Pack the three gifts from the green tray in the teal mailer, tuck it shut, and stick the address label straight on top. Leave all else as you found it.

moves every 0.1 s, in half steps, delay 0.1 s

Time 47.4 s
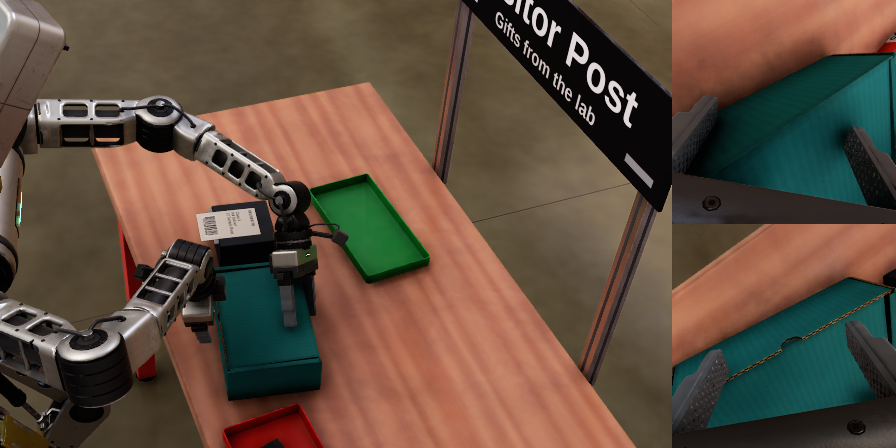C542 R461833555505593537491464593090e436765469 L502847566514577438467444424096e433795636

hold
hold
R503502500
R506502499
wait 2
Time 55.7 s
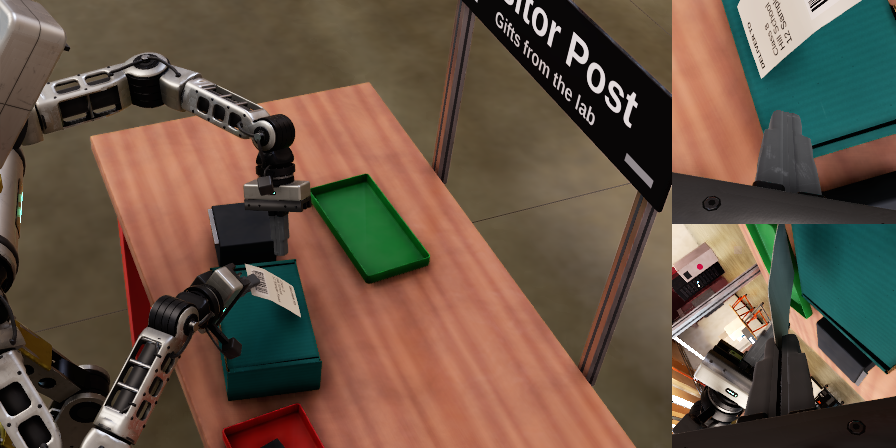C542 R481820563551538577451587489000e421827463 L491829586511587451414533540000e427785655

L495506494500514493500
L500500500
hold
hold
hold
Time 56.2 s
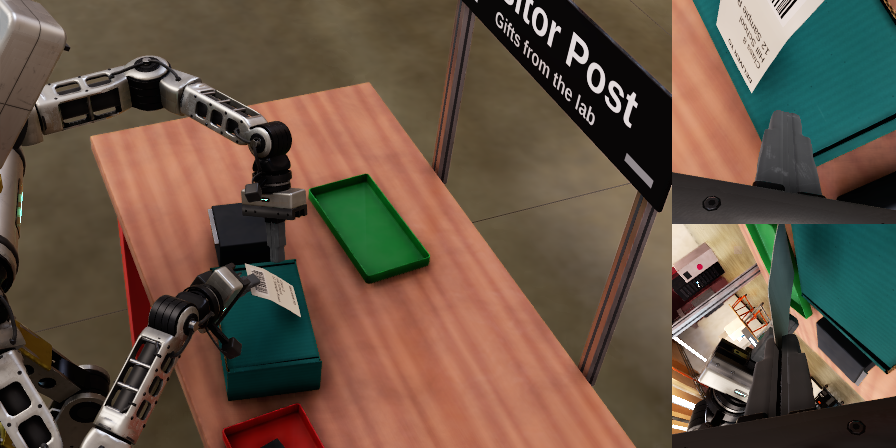C542 R481820563551538577451587489000e421827463 L490830585510586451418535545000e427785655

R493520500
R487538498 L502500494
R482548497 L507508466
R482544497 L513514433
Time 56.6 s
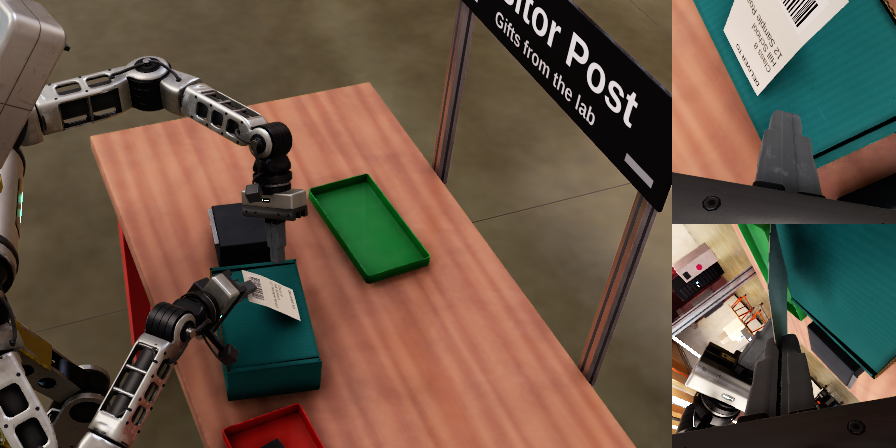C542 R479826563551538577451587489000e417830462 L491830583510586451418535545000e428786653

R483544496 L516520418
R486544495 L516520423
R488542496 L512524442
R491538499 L508528461
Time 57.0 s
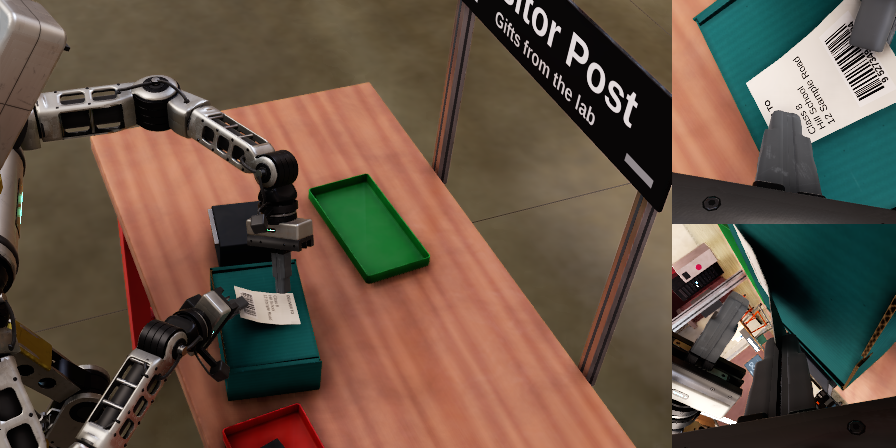C542 R476834562551538577451587489000e413832460 L494834568510586451418535545000e432787642

R496522499 L506532482
L502532494
R500500500 L500520500
hold
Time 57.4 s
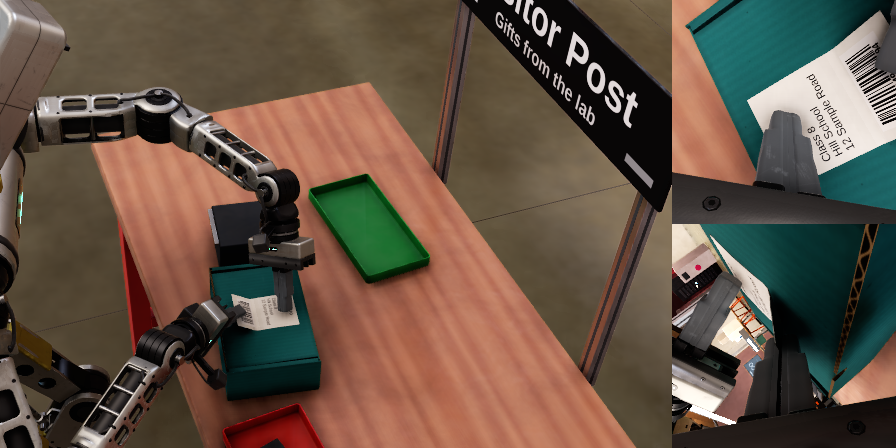C542 R475838562551538577451587489000e410833460 L495840565511586451418536545000e433790637

hold
R502496501500500500512
R502494501
R496492499
R485492497e495490489
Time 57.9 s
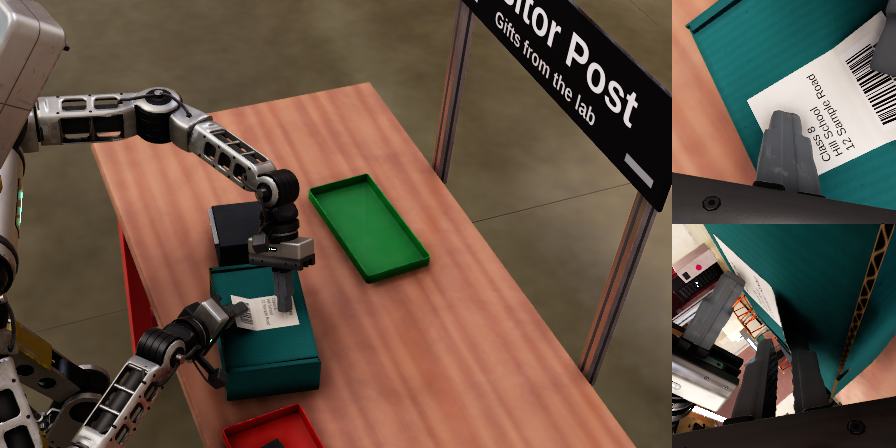C542 R475837562551538577451587489012e410833460 L495840565511586450418536545000e433791637

R474490491
R466488486 L500506500
R470482469 L496492499
R483474451 L487478498
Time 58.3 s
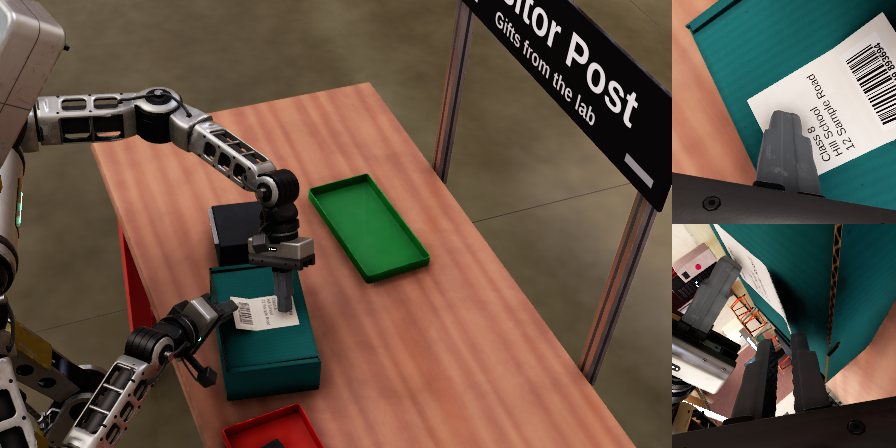C542 R470835561551538577451587489012e408831457 L495840565511586451418536545000e433790637

R499462428 L461478492
R512456418 L442492488e489478536
R516462428 L455508490e490486527
R515470444 L482514497e499504509
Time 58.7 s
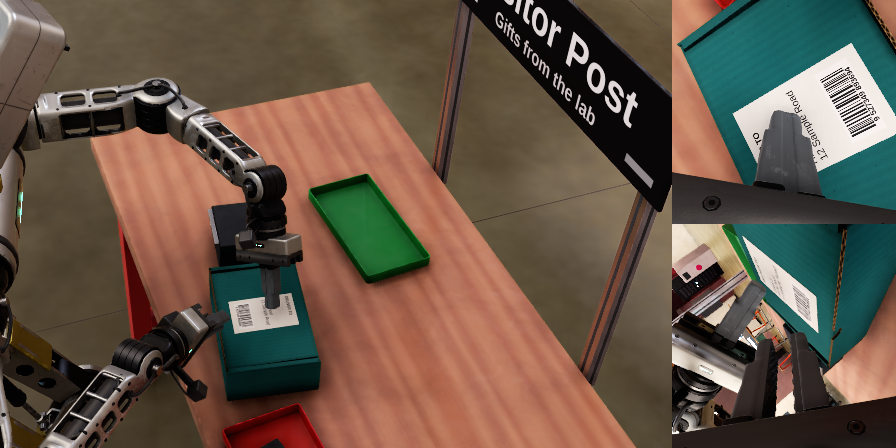C542 R470827545551538577451587489012e400805442 L486837563511586451418536545000e431787643

R514476453 L498518499
R512478455500500500540 L502518501
R509486467502500501540 L500516500
R506492485502500501540
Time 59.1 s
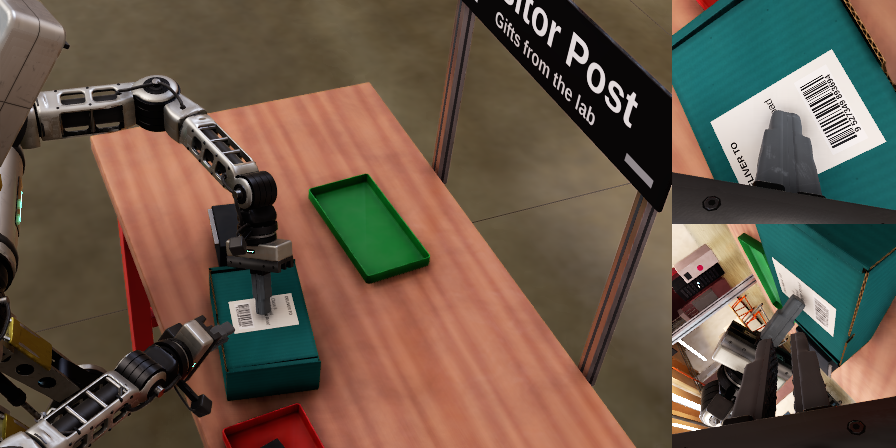C542 R472822534552538577451587489038e397786439 L485840563510586451418536545000e431789643

R502500497500500500518
hold
R499500502
hold
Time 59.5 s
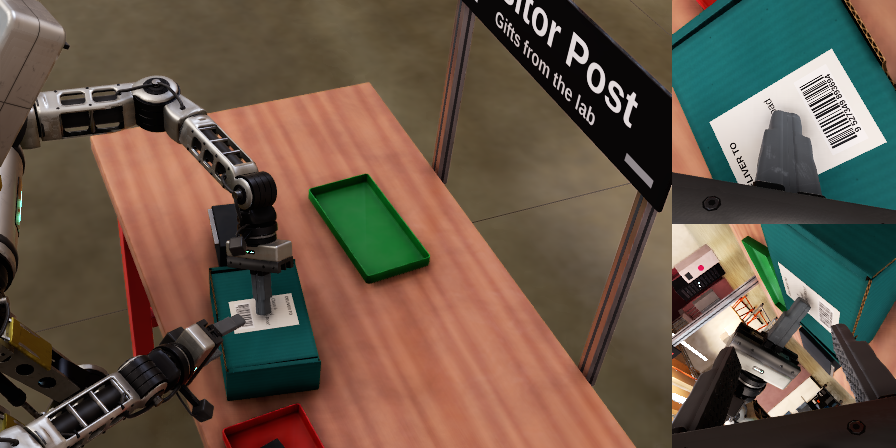C542 R473821533552538577451587490070e397786439 L485840563511586450418536545000e431789644

L497496500
L493480500
L472478495
L445488488
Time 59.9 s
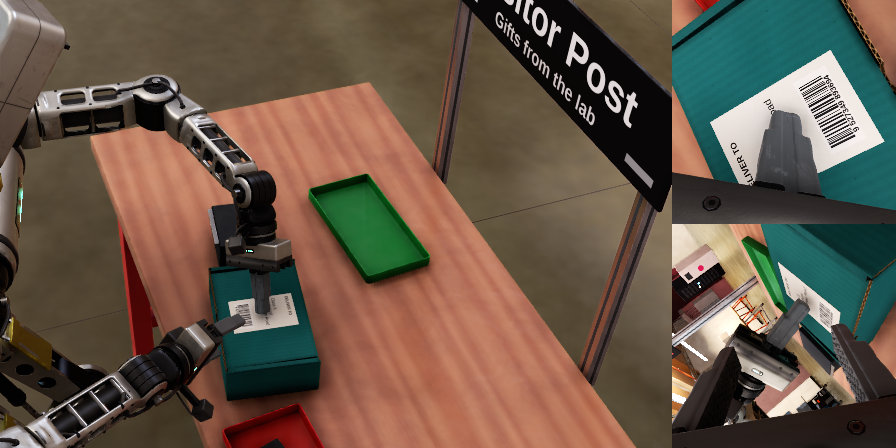C542 R473821534552538577451587490070e397786439 L485839563510586451418535545000e431788644

L449510489
L475526494
L496526499
L500512500
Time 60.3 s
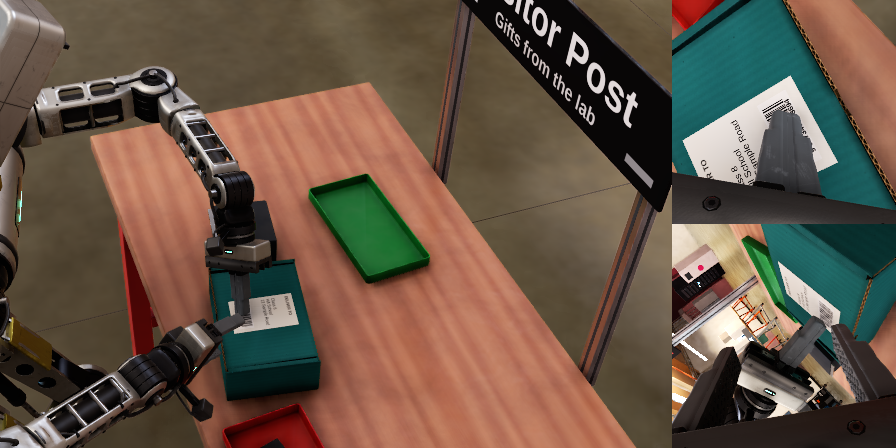C542 R473821534552538577451587490070e397786439 L476840561510586451418535545000e430787648

L501490506
L501464513
L500444534
L496442561501500498540
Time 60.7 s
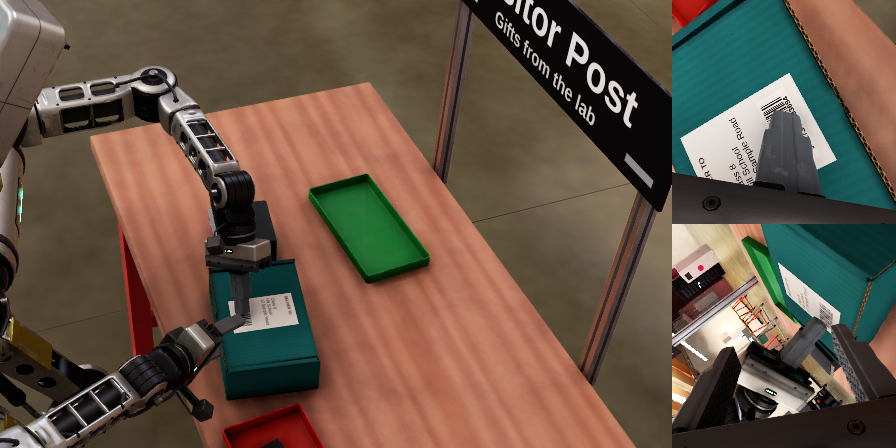C542 R473821534552538577451587490070e397786439 L476835563510586451418535545000e429784650

L494448584500500500540
L494450599500500500540e461480565
L495452604500500500534e453478567
L493452603
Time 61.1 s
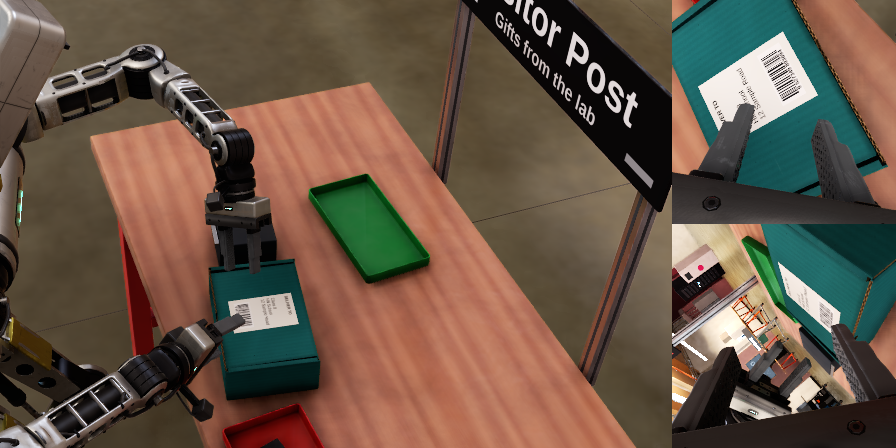C542 R473821534552538577451587490070e397786439 L475826578511586451418536545045e423781661

L495466573
L499486533
hold
hold
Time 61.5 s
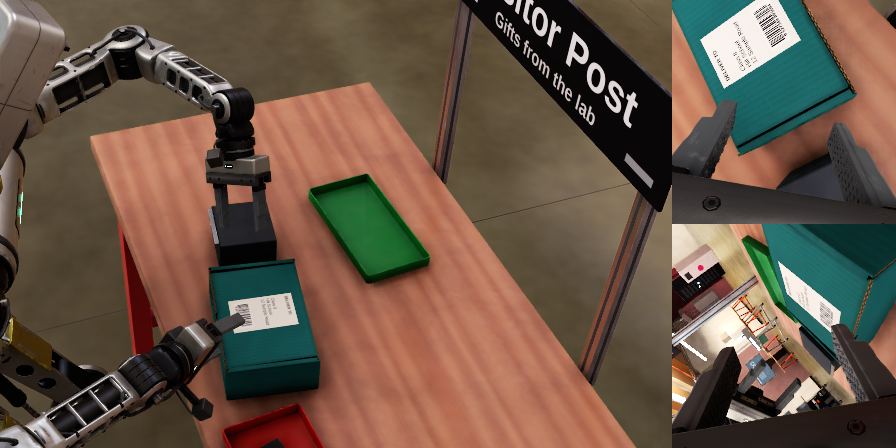C542 R473821534552538577451587490070e396786439 L474819594511586451418536545070e416779670

hold
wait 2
L501500498
hold
hold
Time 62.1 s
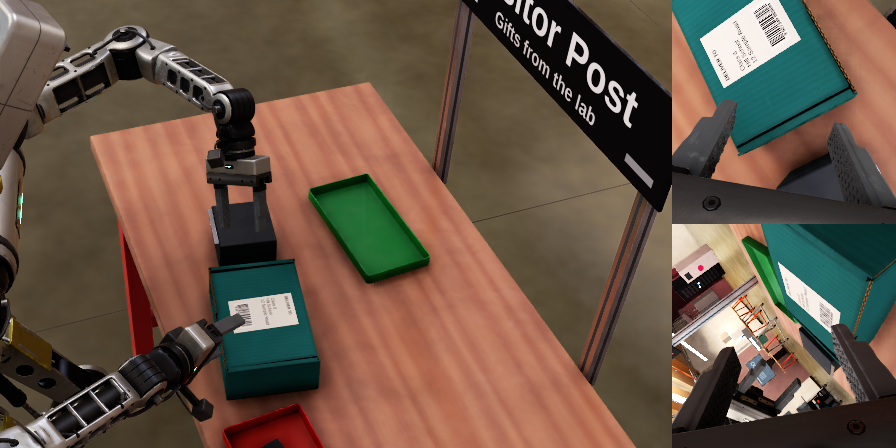C542 R473821534552538577451587490070e397786439 L474819594511586451418536545070e416779670

hold
hold
hold
hold
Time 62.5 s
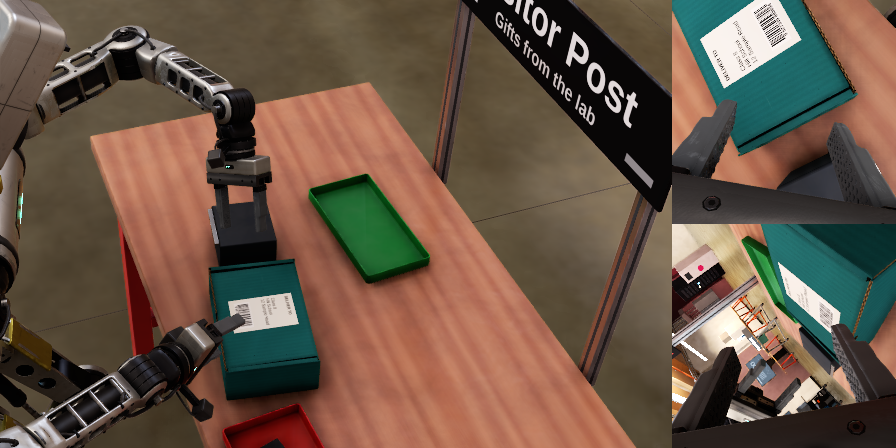C542 R473821534552538577451587490070e397786439 L474819594511586451418536545070e416779670

hold
hold
hold
hold
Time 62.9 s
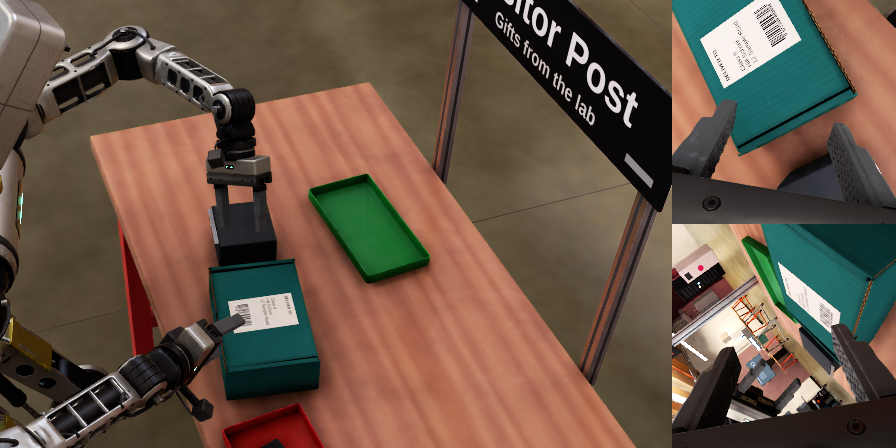C542 R473821534552538577451587490070e397786439 L474819594511586451418536545070e416779670

done
